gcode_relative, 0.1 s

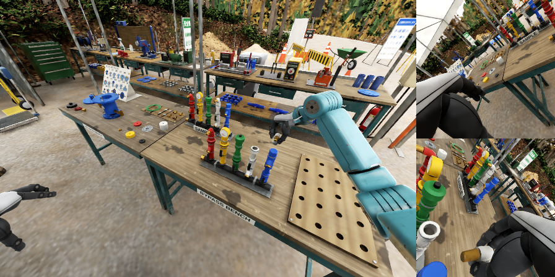R 587 -360 236, 0 0 -100, 100 8 0, 23, tips 15 28 124, 24 65 125, 6 66 125. L 373 389 229, 26 -2 -97, -96 10 -26, 96, tips 15 12 123, 21 -106 124, 4 -106 125. Base. Head -8 38. Camera 134 -12 619, 78 -11 -61, -14 -99 0

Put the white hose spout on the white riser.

T1 G91 G1 X1.9 Y22.9 Z6.3 A0.0 B0.0 C0.0 S8.3
